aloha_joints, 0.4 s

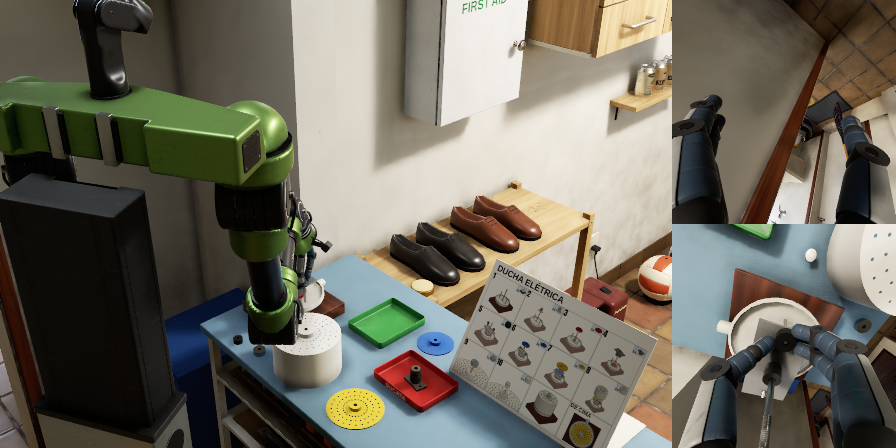R joints -17 14 94 -15 -70 -157, 595 -89 1001, 0 0 -100, -100 9 0, 18, tips 0 -18 145, 12 17 146, -12 17 147. L joints 41 36 76 -30 -114 -46, 532 686 1112, 33 34 -88, -94 6 -33, 126, tips 0 75 145, 12 -74 147, -12 -74 147. Torso joints 771. Base. Camera -995 -764 2129, 82 30 -49, 34 -94 -2
[0.715, 0.637, 1.335, -0.523, -1.987, -0.803, 1.00, 0.000, 0.075, 0.145, 0.012, -0.074, 0.147, -0.012, -0.074, 0.147, -0.302, 0.236, 1.641, -0.265, -1.222, -2.749, 0.14, 0.000, -0.018, 0.145, 0.012, 0.017, 0.146, -0.012, 0.017, 0.147, 0.771, 0.000, 0.000, 0.000]

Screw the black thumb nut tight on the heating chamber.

[0.716, 0.636, 1.338, -0.523, -1.987, -0.804, 1.00, 0.000, 0.075, 0.145, 0.012, -0.074, 0.147, -0.012, -0.074, 0.147, -0.381, 0.361, 1.465, -0.686, -1.637, -1.885, 0.00, 0.000, -0.003, 0.139, 0.012, 0.006, 0.142, -0.012, 0.005, 0.142, 0.772, 0.000, 0.000, 0.000]
